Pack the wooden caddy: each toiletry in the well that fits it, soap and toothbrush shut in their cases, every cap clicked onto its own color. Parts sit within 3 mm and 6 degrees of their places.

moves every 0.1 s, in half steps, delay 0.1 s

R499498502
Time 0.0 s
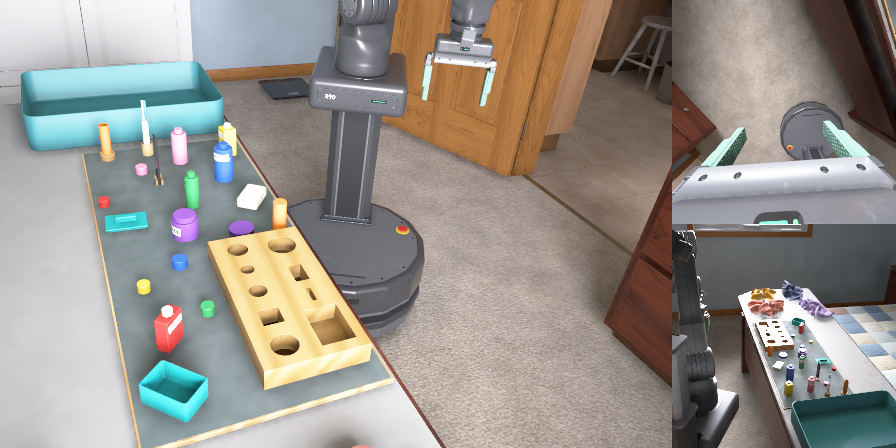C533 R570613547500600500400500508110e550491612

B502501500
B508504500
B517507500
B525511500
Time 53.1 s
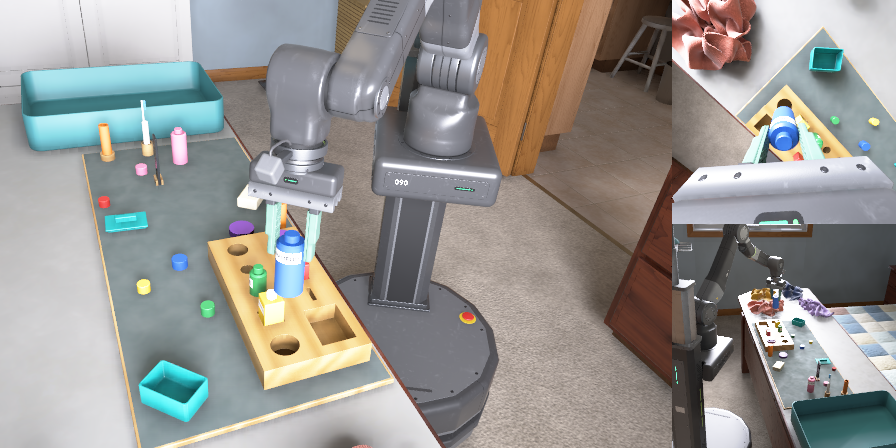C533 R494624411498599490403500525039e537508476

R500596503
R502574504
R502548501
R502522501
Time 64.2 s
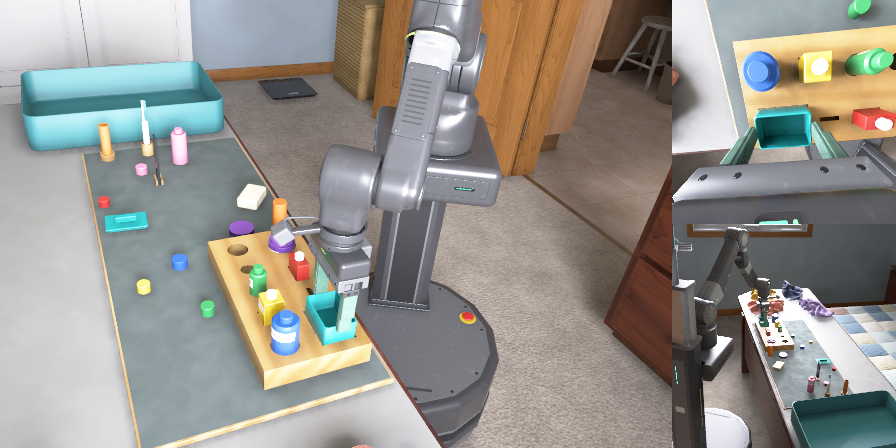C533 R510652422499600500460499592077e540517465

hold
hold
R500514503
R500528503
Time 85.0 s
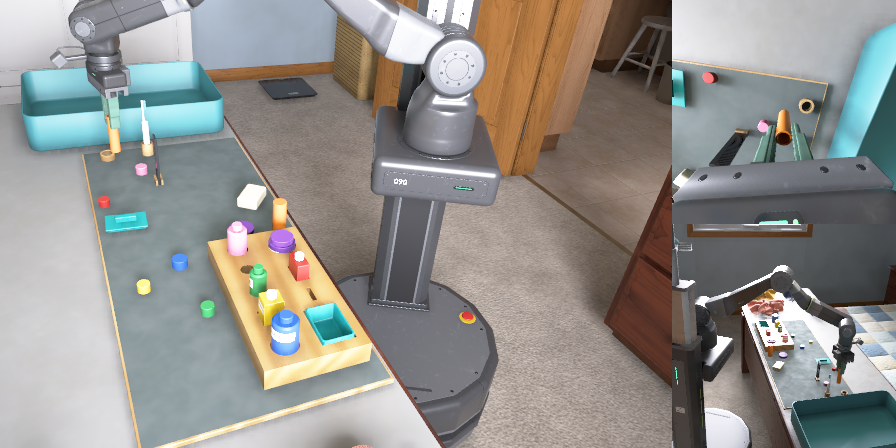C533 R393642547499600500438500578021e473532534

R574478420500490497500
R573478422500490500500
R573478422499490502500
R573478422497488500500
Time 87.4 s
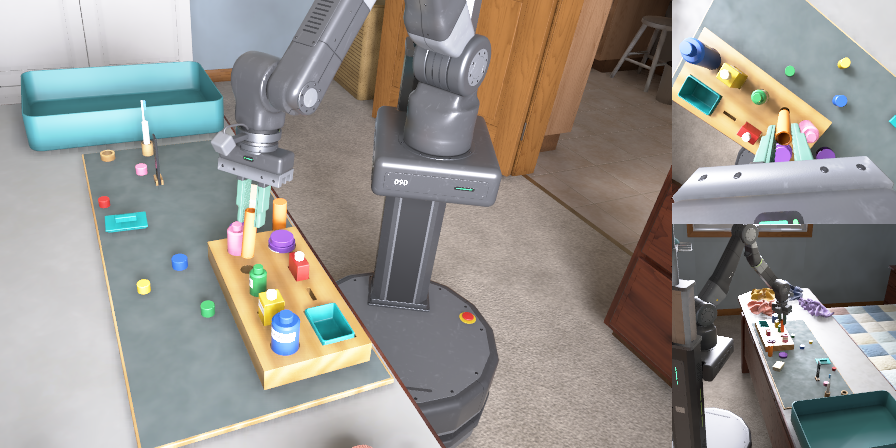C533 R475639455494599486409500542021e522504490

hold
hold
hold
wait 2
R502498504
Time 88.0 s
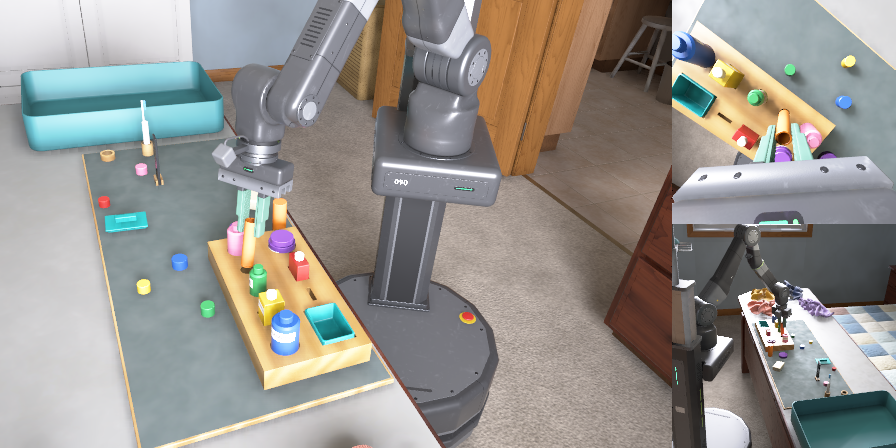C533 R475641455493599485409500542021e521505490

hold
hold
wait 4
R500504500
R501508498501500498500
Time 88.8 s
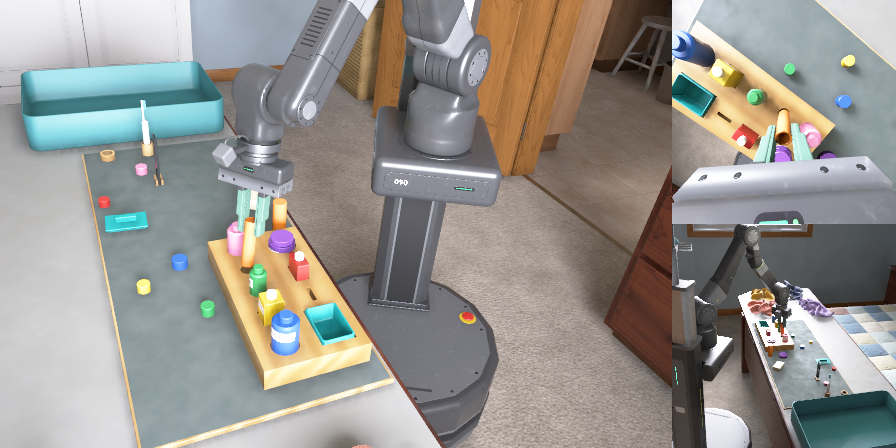C533 R475641455493599485409500542021e521505489

R501510498
R502508501
R502504504
hold
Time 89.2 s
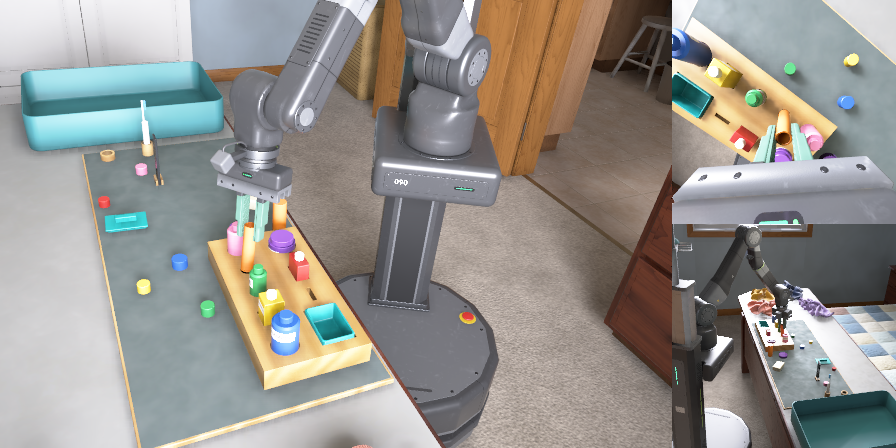C533 R475644455494599486409501542021e520506488

R501500498507500497500
R499502494515500493500
R497502490519500491500
R497506490517500493500
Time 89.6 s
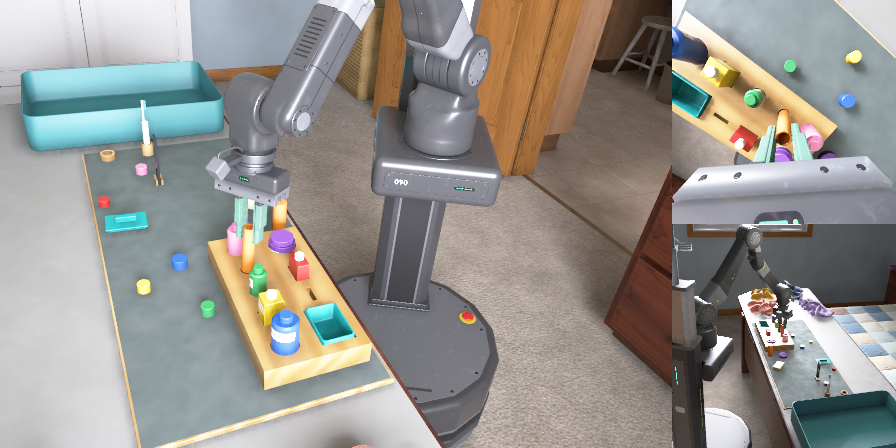C533 R474644454498600493409501542021e519508487

R499518494511500495500
R501528498
R502528501
R503520502
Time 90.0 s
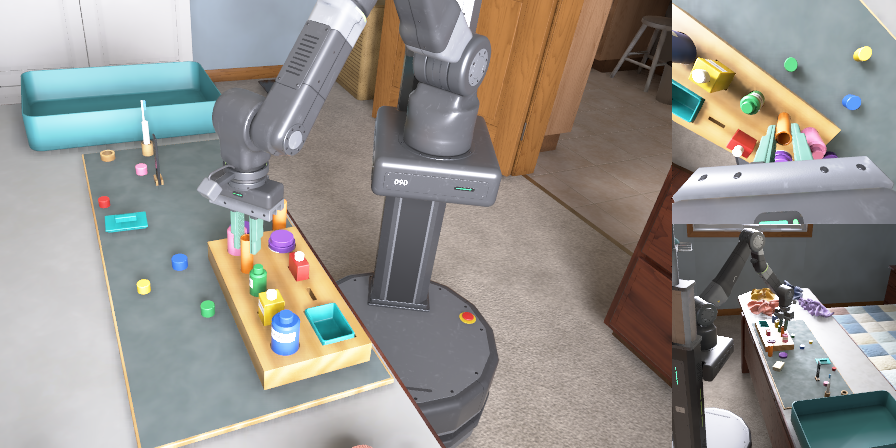C533 R474649453501600500409501542021e516513481

R502510504
hold
hold
hold
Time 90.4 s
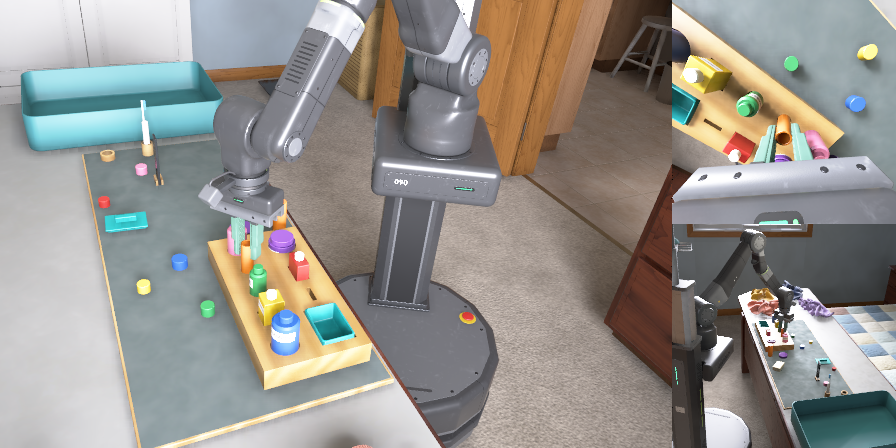C533 R474651453501600500409501542020e516514481

R502500501500500500514
hold
hold
hold
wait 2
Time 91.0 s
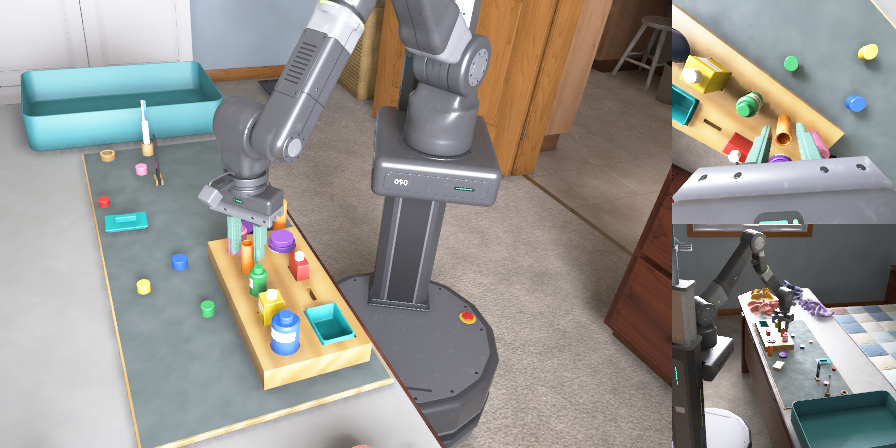C533 R474651453501600500409501542034e516514480

R502484501
R502464501
R494444515500496500500
R479430537500488500500
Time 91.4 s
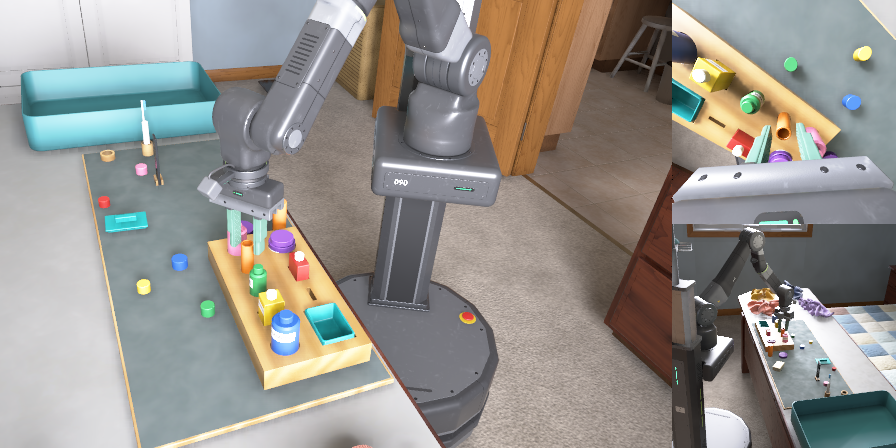C533 R474646453501600500409501541034e517512482

R460436560499482502500
R447462578499478502500
R439484589502474501496
R437494592502472501500
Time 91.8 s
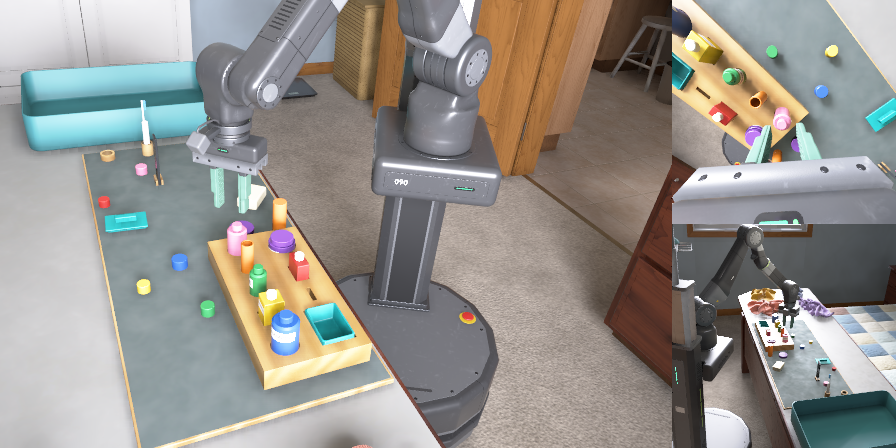C533 R462635470500600500403501525034e514505496

R438496591500472500493
R440496592500472500500
R440496592502470501500
R440496592500470503500
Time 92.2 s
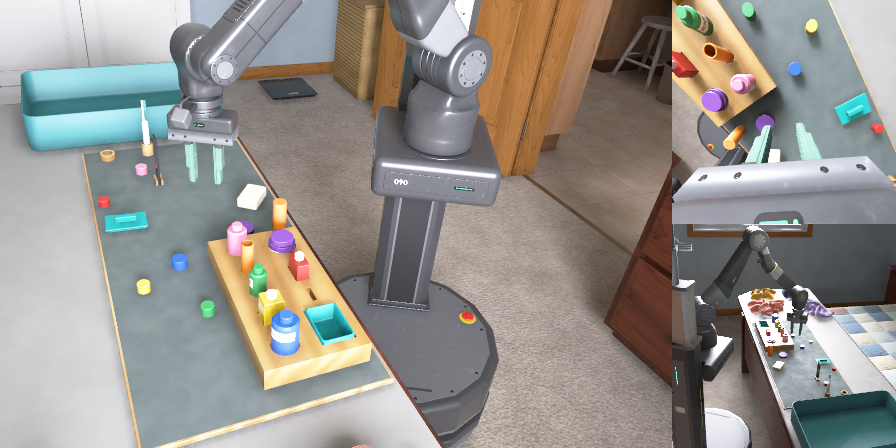C533 R448635490501600500400501503029e506505506

R438498591500470503496
R438498591502470501500
R438498591502470501500
R438496591500470500500
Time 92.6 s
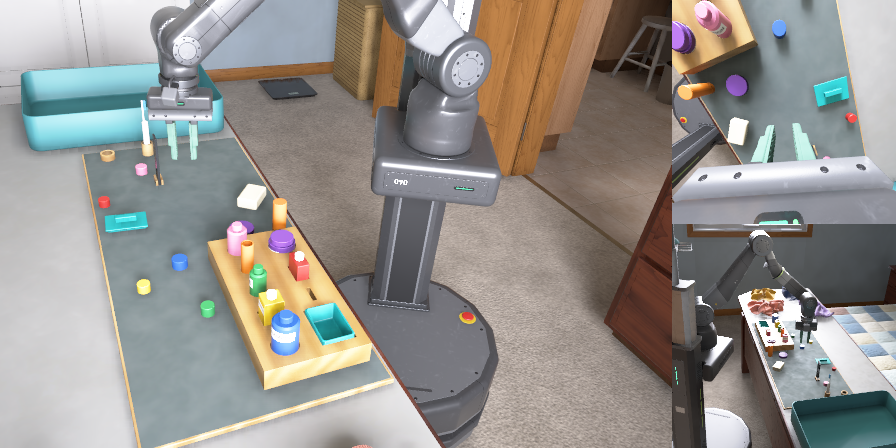C533 R434634510500600500402500481025e497508516

R440498592500472500500
R438498591502474501500
R443500584502478501500
R452504571499482502500
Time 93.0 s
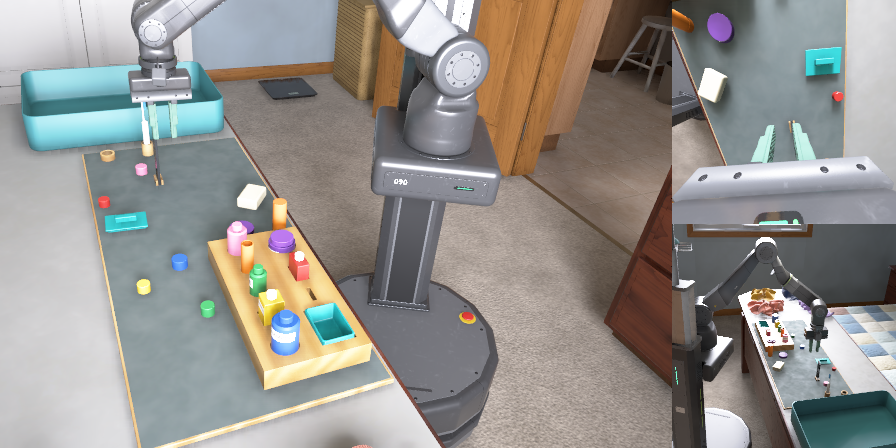C533 R420634530501600500408500462025e489513527

R466508552499488502500
R480508532502494501500
R491506516
R497506505
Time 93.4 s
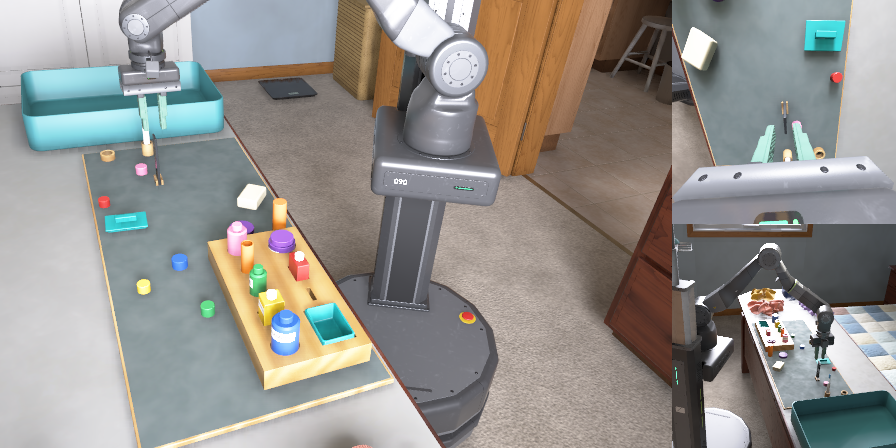C533 R415636538500600500410500456025e485517531

R499504502
hold
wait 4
R502500497
hold
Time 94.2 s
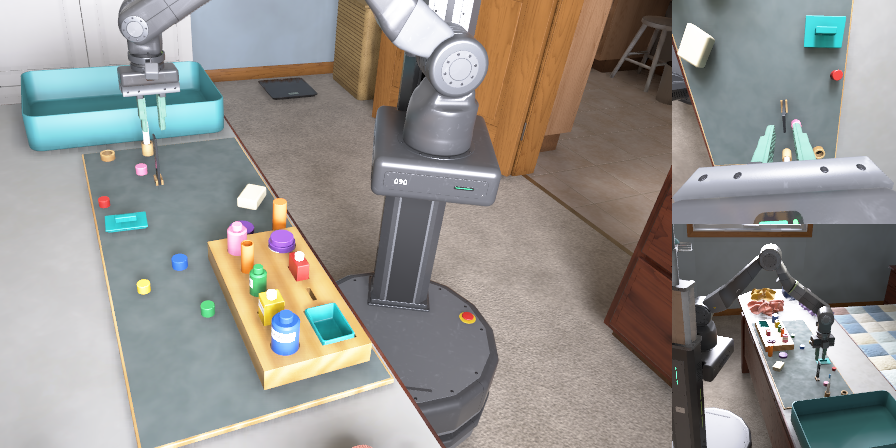C533 R415637538500600500410500456025e484517531

hold
hold
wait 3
R502508501500504500500
R502520501500508500500
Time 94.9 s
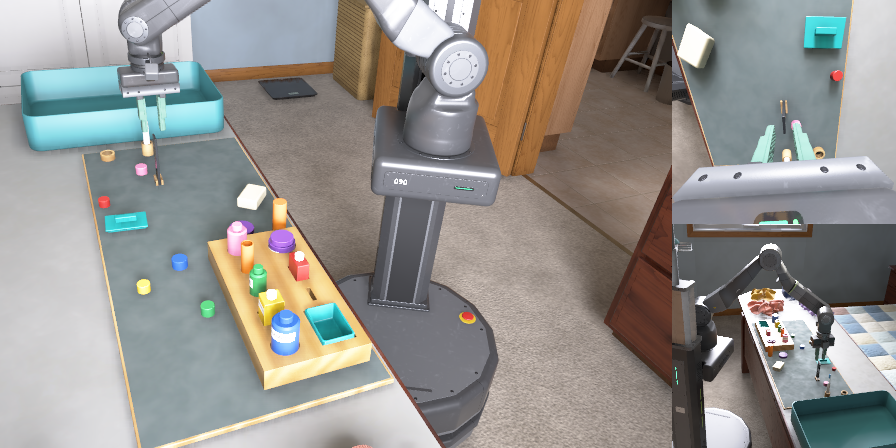C533 R415638538500600500409500457025e484518531

R502532501500508500500
R501536498500506500500
R501532498
R501522498
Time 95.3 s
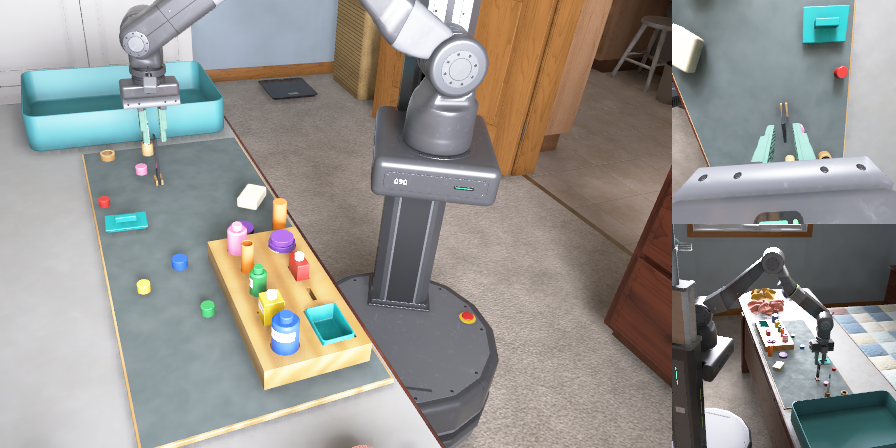C533 R415645538501600500408500461025e480522530

R502510501
hold
hold
R501498498500500500476
hold
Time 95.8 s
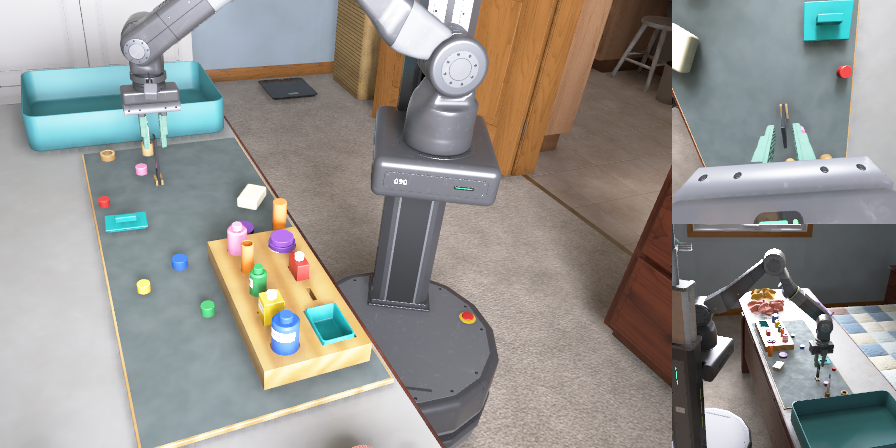C533 R415647538500600500408500461025e480522530

hold
hold
hold
hold
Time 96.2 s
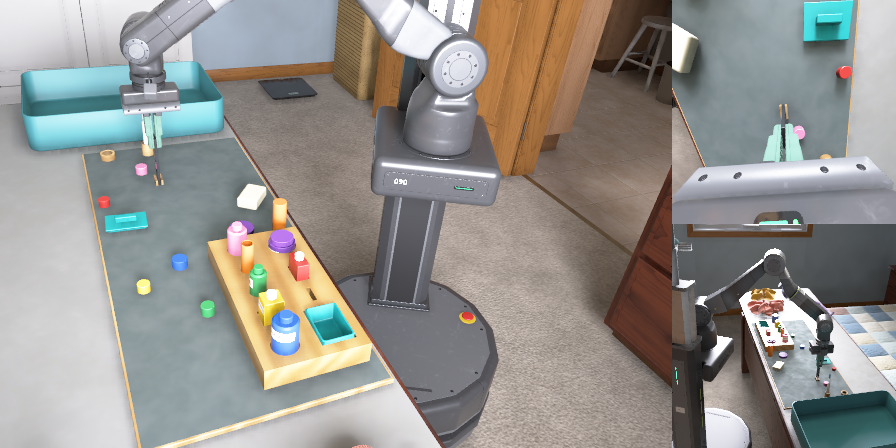C533 R414647538500600500408500461004e480522530

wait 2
R503474500
R504444498
R513418489
R525408476
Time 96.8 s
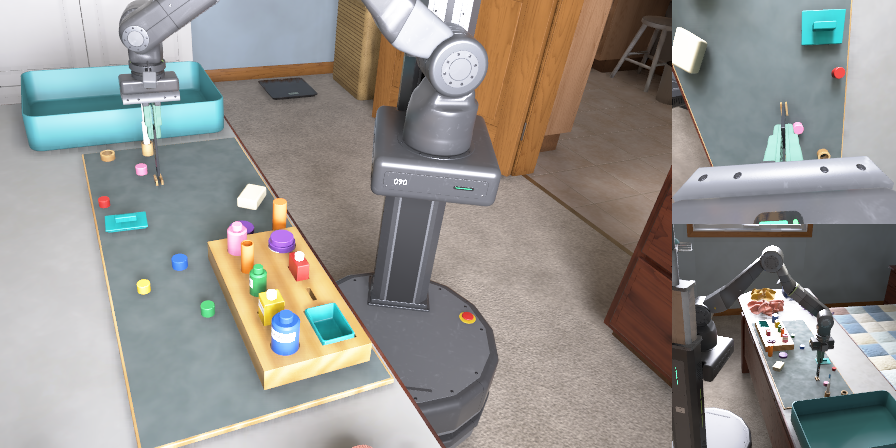C533 R415636537500600500408500461004e485516530

R540414457
R555432441
R564452428
R568466421
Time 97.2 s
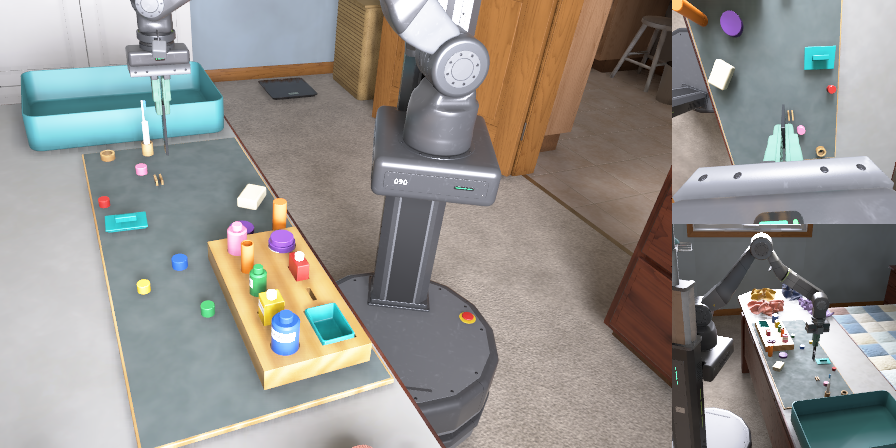C533 R426621525500600500408500461004e499504526

R571472421
R571472421
R571472421498498499500
R572474419497498498500
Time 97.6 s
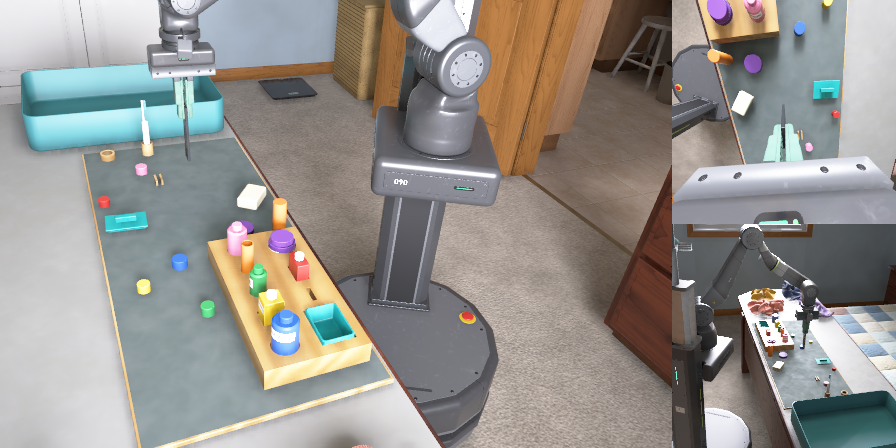C533 R442615507500600500408500461004e512497519

R572474419496500499500
R571474421496500499500
R573472422495498497500
R571474421495500497500
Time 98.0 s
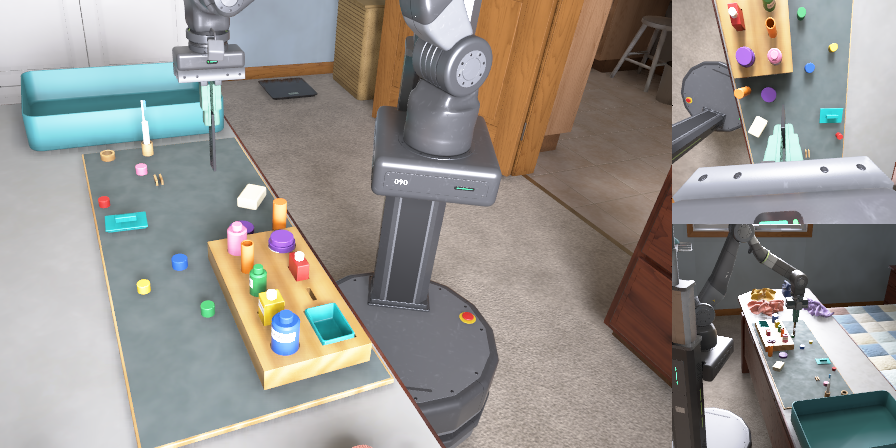C533 R457609490501600497408500460004e524492516

R572474419495500497500
R572472419494498498500
R571472421494498498500
R571474421495500497500
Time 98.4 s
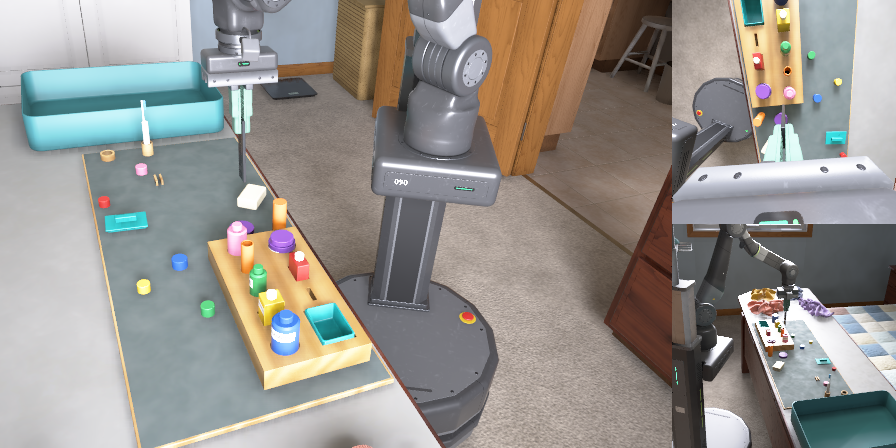C533 R473604472502600494408500460004e535489513

R572474419495500497500
R572474419
R574478420496500499500
R572490423494500498500
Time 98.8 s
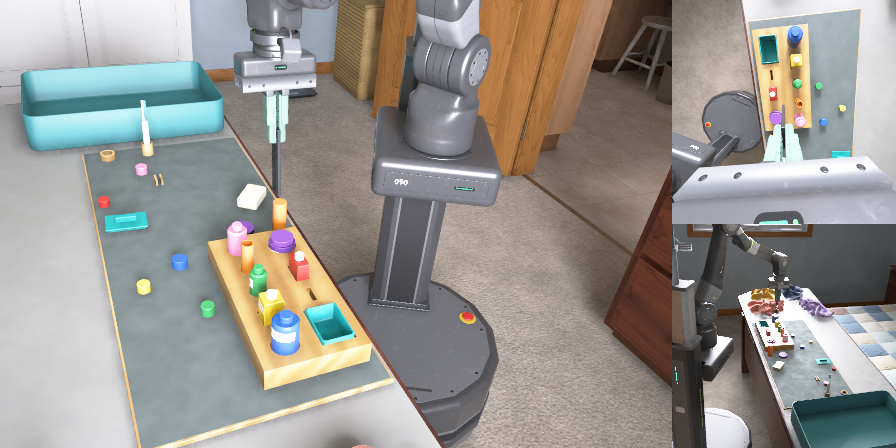C533 R488599454504600491408500460004e543488511

R561524431495500497500
R548560446495498497500
R528590468
R511602488496500499500
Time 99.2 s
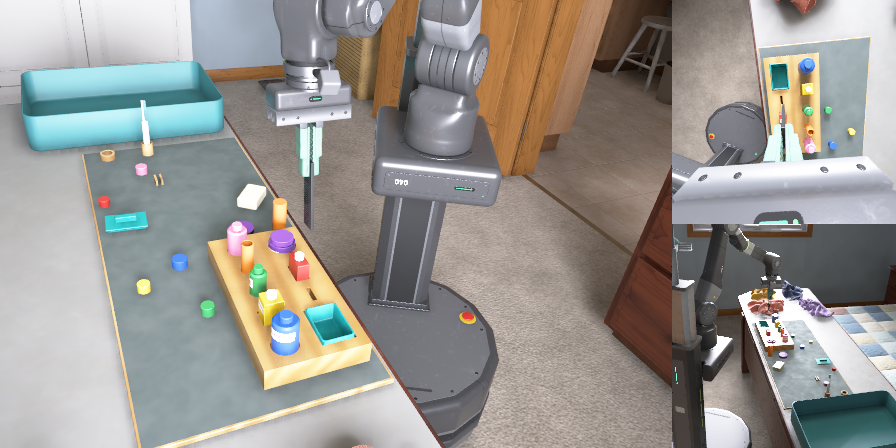C533 R499610442505599489409500459004e542491501

R504606498
R502600501
R500578503
R500552503
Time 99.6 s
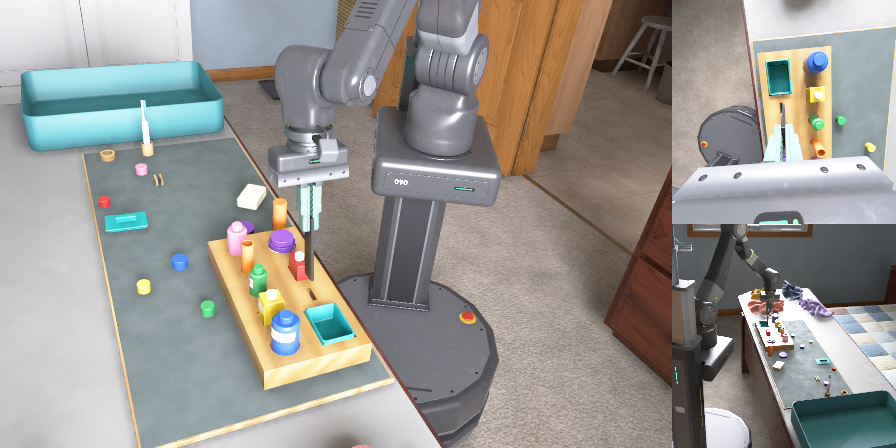C533 R499632441506599487409500459004e536499489

R502524504
hold
R502498501
hold
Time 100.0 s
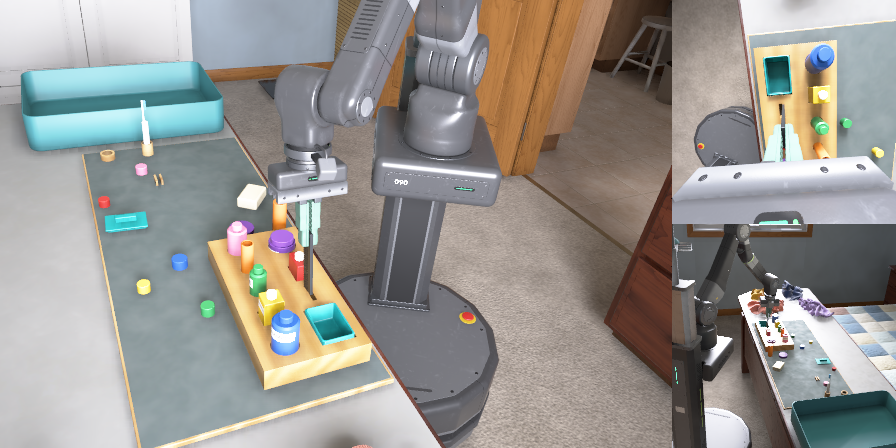C533 R499635441506599487409500459004e534501487

hold
hold
R502498504
hold
R500498503
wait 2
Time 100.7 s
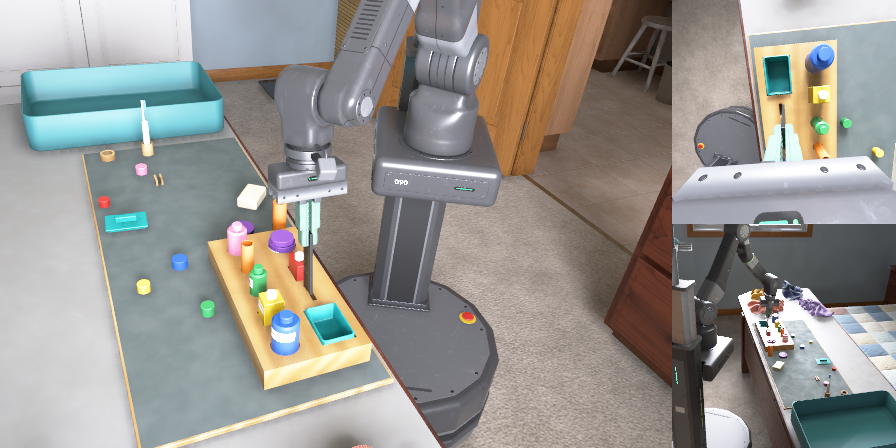C533 R499635442506599487409500459004e534501487

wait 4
R509502504
R514506505
R510510503
R503510502
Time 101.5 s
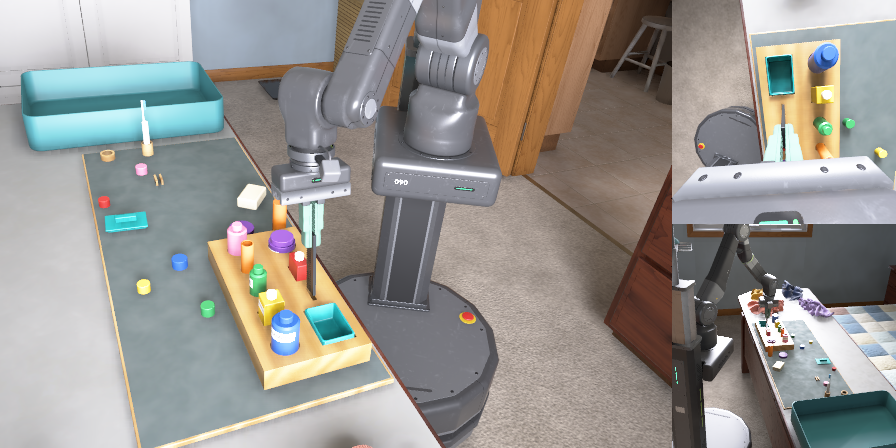C533 R501636442506599487409500459004e535501486

R501506506
R501502506502500501500
R503500500508500503500
R506502492515500506500
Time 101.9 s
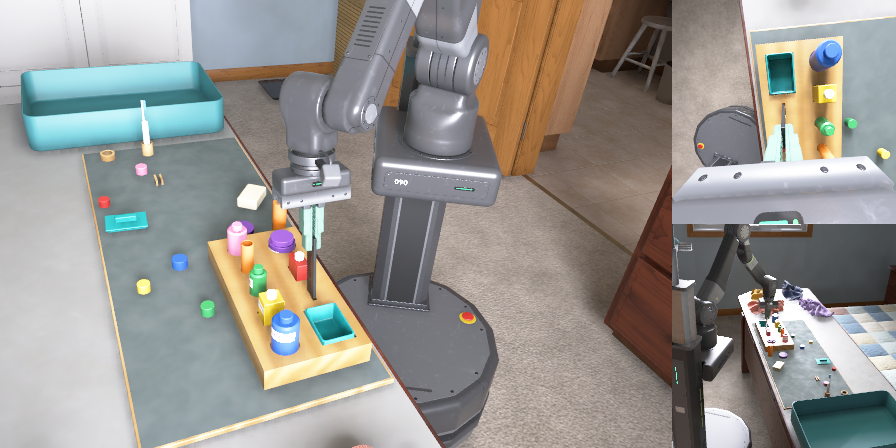C533 R501638442505599490409500459004e535502485

R508504489517500507500
R507504490514500508500
R503500495508500506500
hold
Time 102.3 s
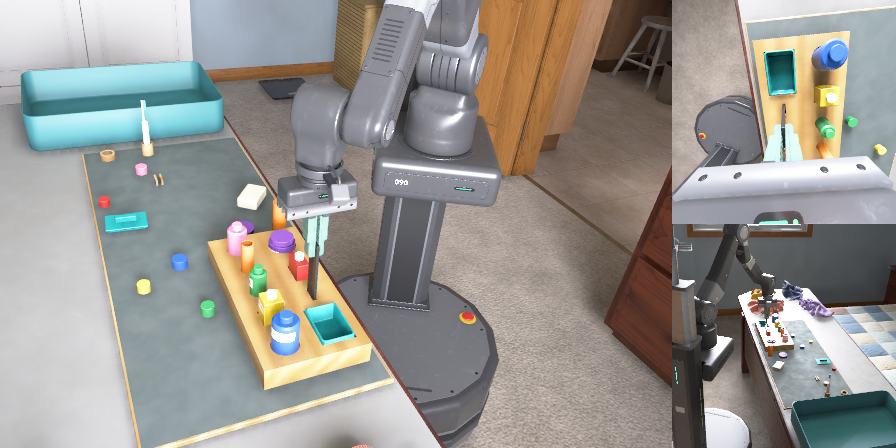C533 R502639440500600500409500459004e537504480

hold
hold
R502514501
R502530501
R502530501
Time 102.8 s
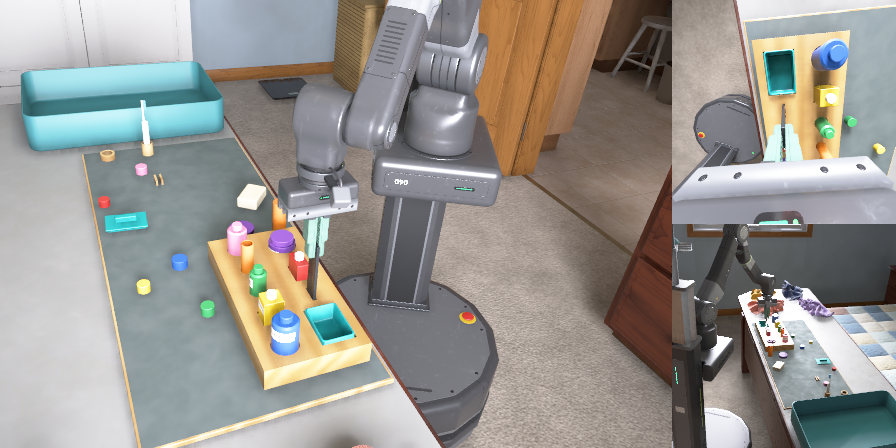C533 R502641440500600500409500459004e537506478

R502522501
R502510501
hold
hold
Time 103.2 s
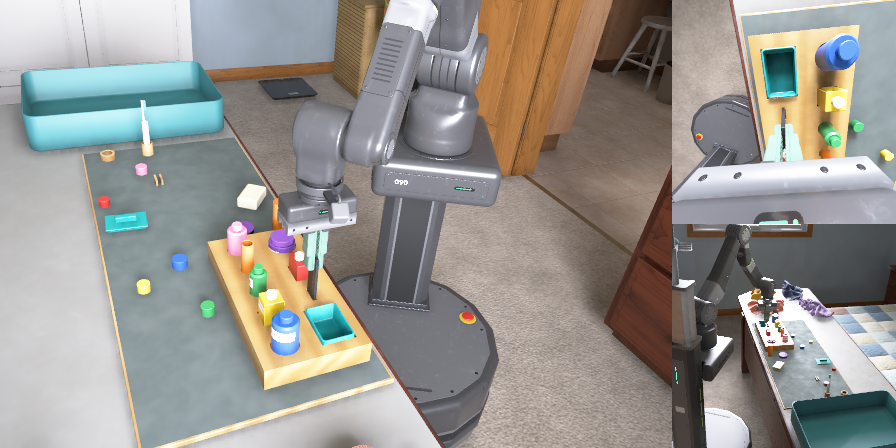C533 R502645440500600500409500459004e536508476

hold
R500500503500500500516
hold
hold
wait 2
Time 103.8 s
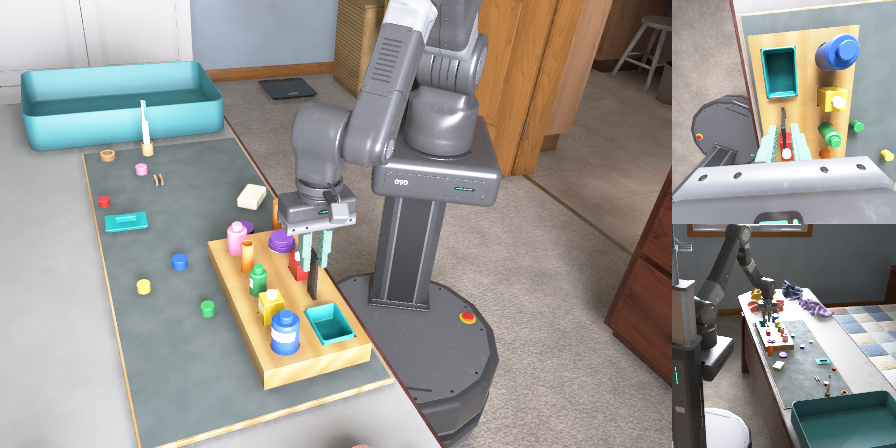C533 R502645440500600500409500459020e536508476

R502498501
R502486501
R502468501
R494456518500502500500
R482454549500508500500
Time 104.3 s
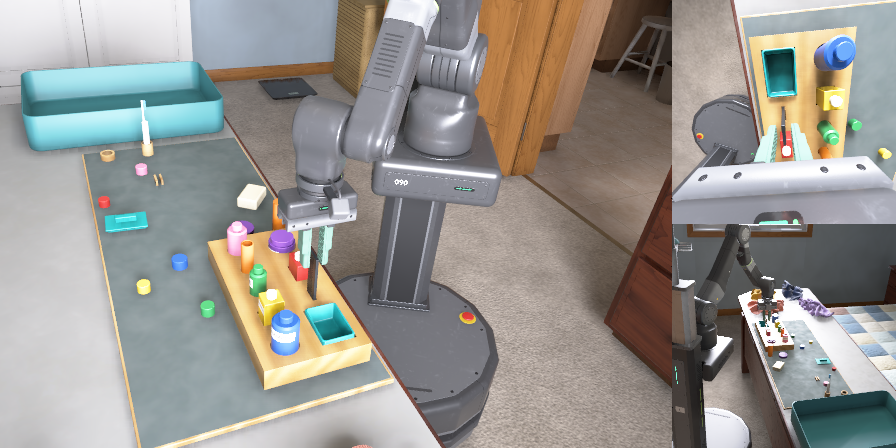C533 R502641440500600500409500459020e537504480

R471468575500512500503
R465492591500516500500
R462510595500520500515
R462514595500520500500
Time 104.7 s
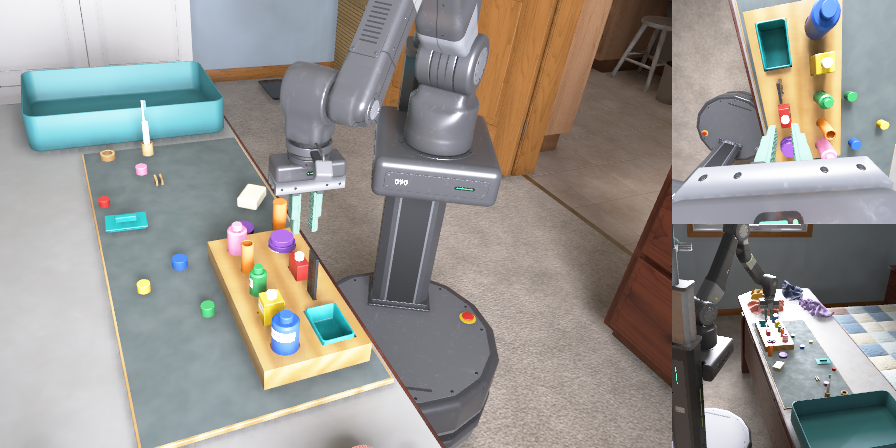C533 R495636457500600500405500469026e532500490

R463514597500520500511
R463516597500522500500
R463516597500522500512
R463516597502522501500
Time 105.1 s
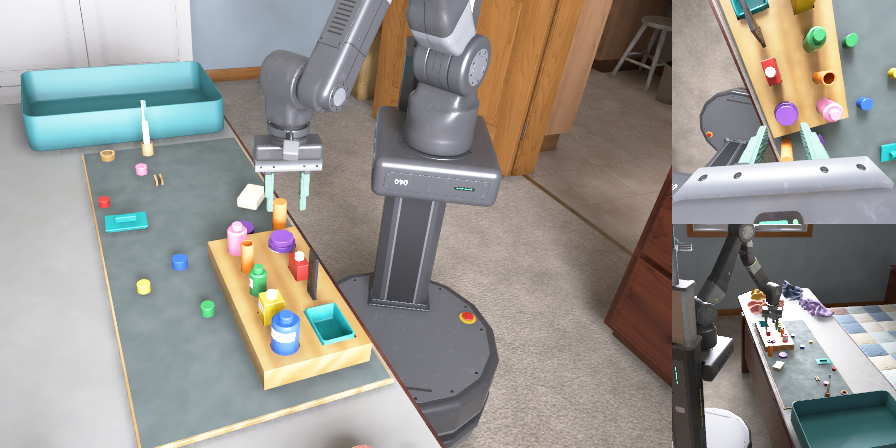C533 R486640478501600499401500485056e523499498

R463516597502524501500
R462516595500524500500
R462516595500522500500
R463514597502520501500
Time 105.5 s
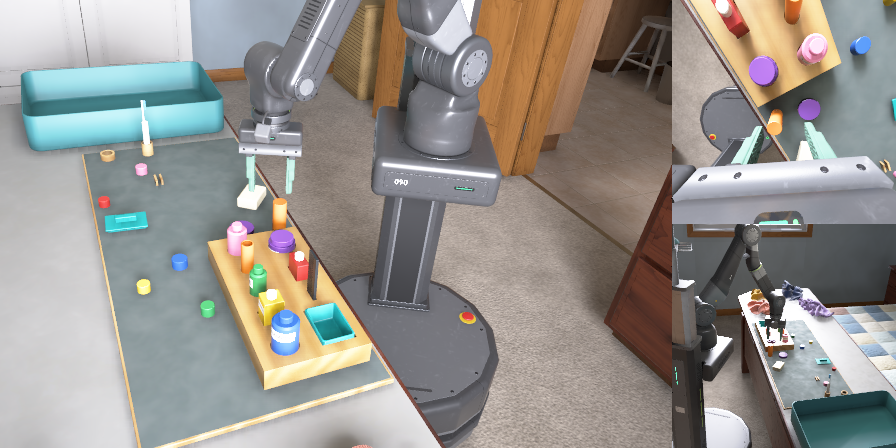C533 R477644499501600499400501503058e513501507

R464520595502520501503
R465530591502520501500
R469540574502516501500
R480546549502512501500
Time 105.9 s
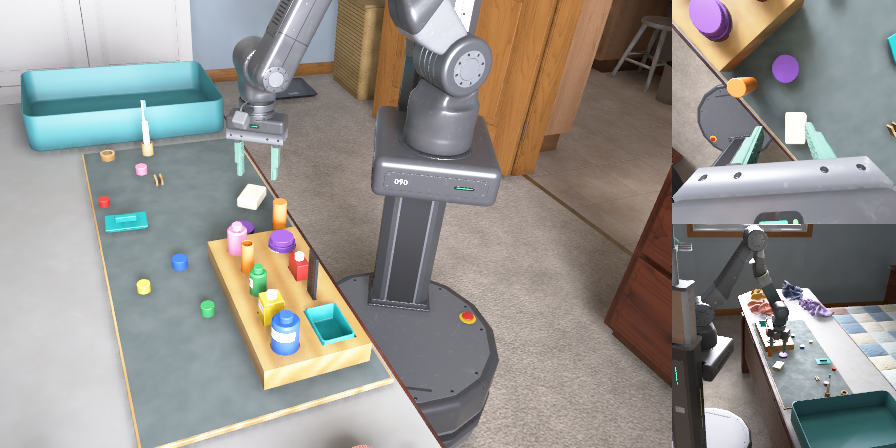C533 R469649519501600499402501518058e501505516

R490540527502508501500
R496528512
R500518503
R502510501
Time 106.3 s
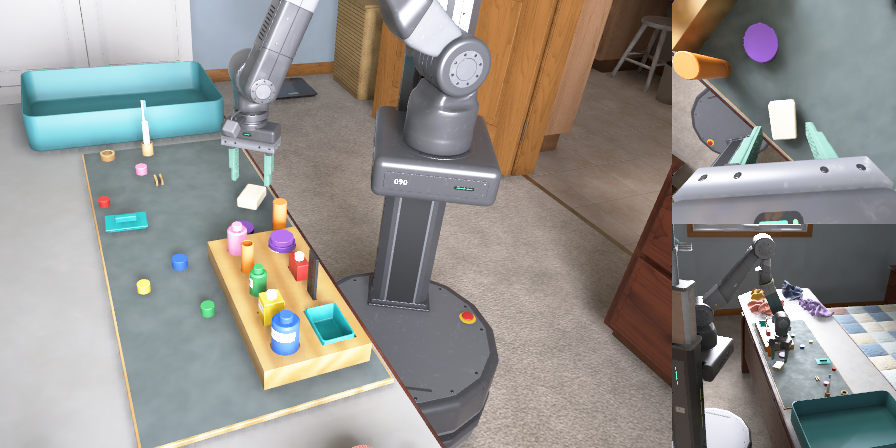C533 R467657524500600500402500522061e494511517

R500504500
hold
hold
hold
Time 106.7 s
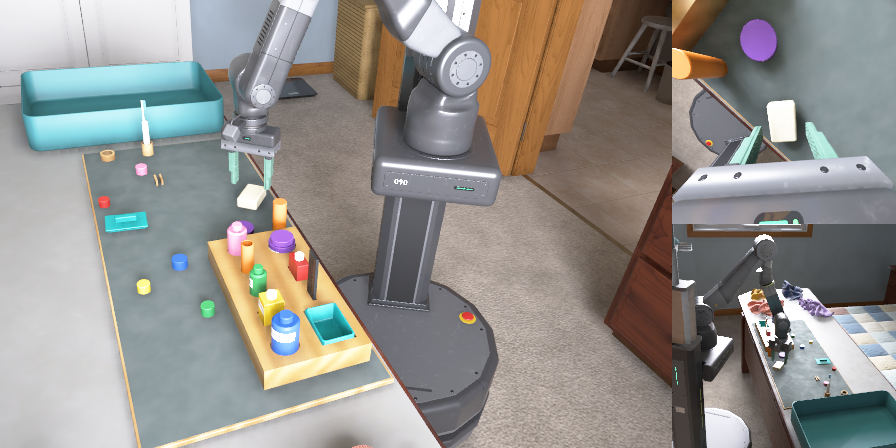C533 R467658524500600500402500522061e494511516

hold
R503500500
hold
R501500498
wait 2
R503498500
R503500500
R503512500
R503522500
